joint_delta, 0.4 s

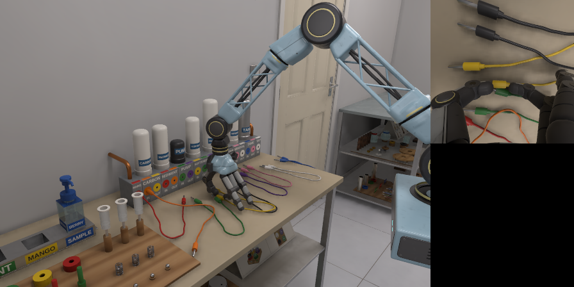R joints 13 44 15 99 -15 41 -156, 738 -18 815, -4 1 -100, -97 24 4, 28, tips 0 -29 157, 30 112 167, 0 22 161, -30 116 165. Torso joints 456. Base. Camera 244 987 1415, 43 -84 -33, -89 -46 0

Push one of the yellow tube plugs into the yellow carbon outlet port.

R503485501535504487512485t500507498i500487507m500486494r500488507 B500500500
